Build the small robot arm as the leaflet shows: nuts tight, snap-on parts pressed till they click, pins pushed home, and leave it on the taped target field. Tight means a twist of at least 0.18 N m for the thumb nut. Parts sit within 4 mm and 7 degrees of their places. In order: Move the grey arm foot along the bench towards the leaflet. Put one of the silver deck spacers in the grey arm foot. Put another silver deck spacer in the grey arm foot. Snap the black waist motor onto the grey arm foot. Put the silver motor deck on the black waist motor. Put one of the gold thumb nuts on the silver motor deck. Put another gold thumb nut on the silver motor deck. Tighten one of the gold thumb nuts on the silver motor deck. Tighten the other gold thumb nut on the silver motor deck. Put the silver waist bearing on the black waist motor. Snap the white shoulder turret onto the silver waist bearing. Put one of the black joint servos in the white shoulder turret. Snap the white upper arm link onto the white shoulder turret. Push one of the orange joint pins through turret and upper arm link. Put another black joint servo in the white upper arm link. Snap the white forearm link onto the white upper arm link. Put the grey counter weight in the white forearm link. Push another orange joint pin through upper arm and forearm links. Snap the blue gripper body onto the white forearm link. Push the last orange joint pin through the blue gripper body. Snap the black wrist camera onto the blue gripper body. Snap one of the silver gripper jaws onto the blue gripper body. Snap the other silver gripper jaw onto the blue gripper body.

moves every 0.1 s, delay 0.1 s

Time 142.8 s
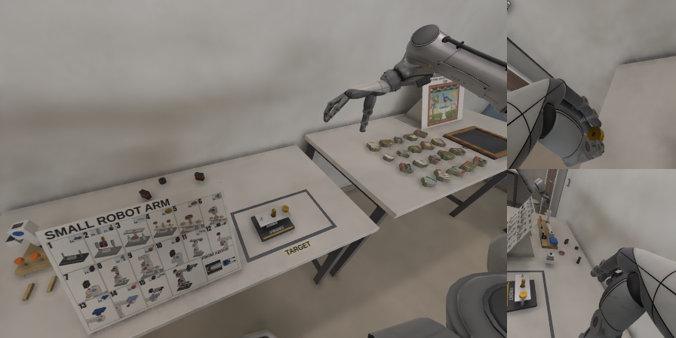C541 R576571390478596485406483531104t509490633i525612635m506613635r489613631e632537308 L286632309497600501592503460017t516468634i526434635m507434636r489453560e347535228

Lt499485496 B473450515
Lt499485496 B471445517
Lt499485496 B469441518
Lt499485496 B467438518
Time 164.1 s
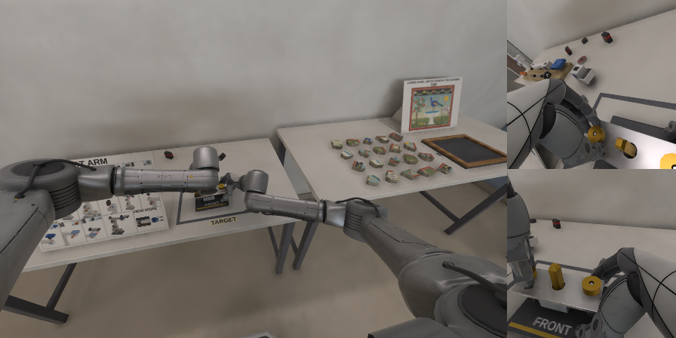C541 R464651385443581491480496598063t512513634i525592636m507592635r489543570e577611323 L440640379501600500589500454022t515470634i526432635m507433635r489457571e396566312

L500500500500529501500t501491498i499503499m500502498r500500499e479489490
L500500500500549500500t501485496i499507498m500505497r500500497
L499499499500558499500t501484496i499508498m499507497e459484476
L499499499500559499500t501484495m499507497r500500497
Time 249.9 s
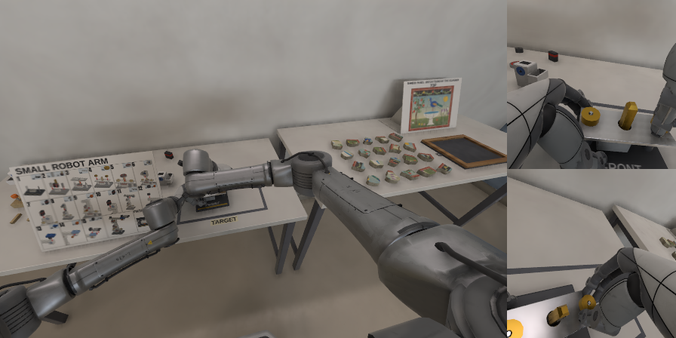C541 R465640384499600499557501582019t516532634i526567636m507567635r489544563e539582341 L443651379556573539552505415055t513482634i525410635m507412635r489456570e376612267

Ri500501500
R501500500500488500500m500501500
R500500500500466500500t500499500i500501500e532489509
R501500500500449500500t500497499i500503499m500503499
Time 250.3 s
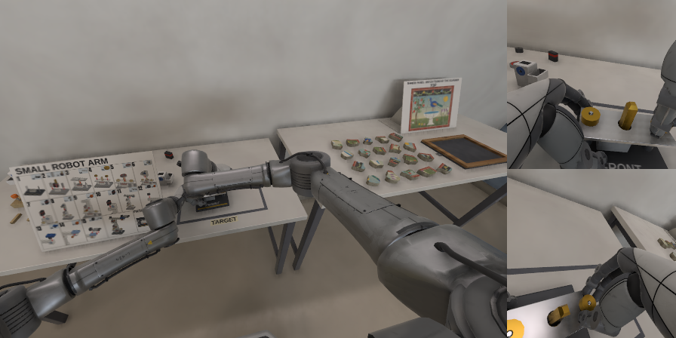C541 R465640384500600500549500587022t515531634i526569636m506569635r489544566e538582341 L443651379556573539552505415055t513482634i525410635m507412635r489456570e376612267

R502499500500442500500m500504499e554482509
R502499499500441501500t500498500i500502500
R501499499499441501500i500502501m500502501r500499502e546479504
R501500499499441501500t500503501i500498501m501498501r500499506
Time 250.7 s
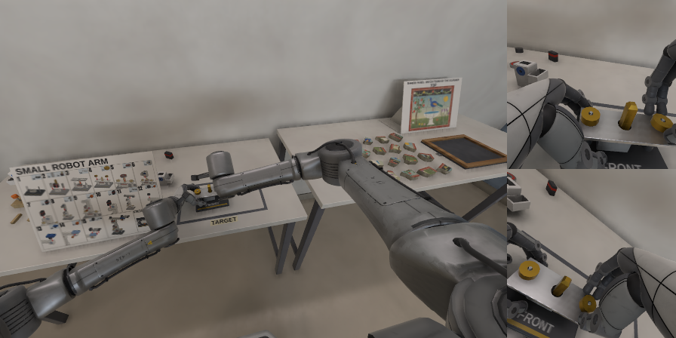C541 R465641384501600500471500596028t515528634i526572635m506573634r489544566e557575344 L443651379556573539552505415055t513482634i525410635m507411635r489456570e376612267

R501499500499440501500t501505500i500495500m501497501
R501498501499453502500t501505500i500494499m500496500e510469504
R501498501499476503500t501505500i500494500m500495500
Rt500499500i500495500m500500499
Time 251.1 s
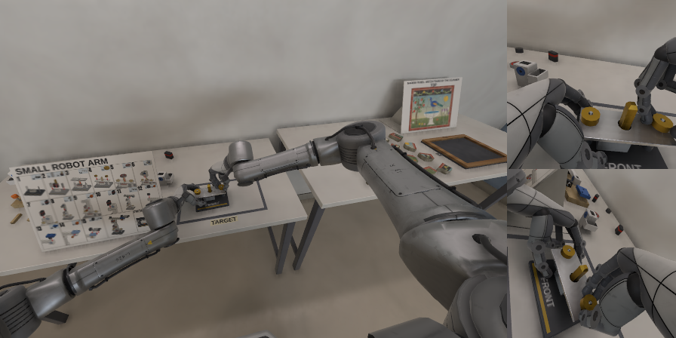C541 R465641384501600500415501553021t515532634i526568635m507570635r489543571e567564346 L443651379556574539552505415055t513482634i525410635m507411635r489456570e376612266

R500500500500499501500t500506498i499498499m500498499r500500499
R500501500500512500500t501512497i498495498m500495498r500500497
R501500499499534500500t502518494i498493497m500492497e496524497
R500499500500552500500t501517495r500500497
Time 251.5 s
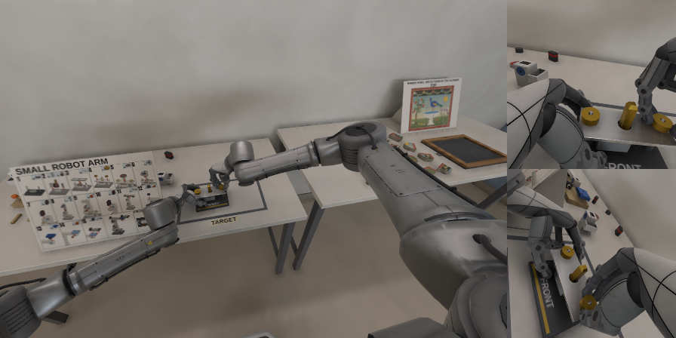C541 R465641384500600500421500561018t516533634i526567635m507568635r489543570e568564346 L443651379556573539552505415055t513482634i525410635m507411635r489456570e376612266

R500500500501559500500t501516495i499491497m499492497r500500497e471529497
R500499500501560500500t501515495r500500497
R500499501500560500500t501516495i498491497r500500497e450519496
R500499501500560499500t501516495r500501497
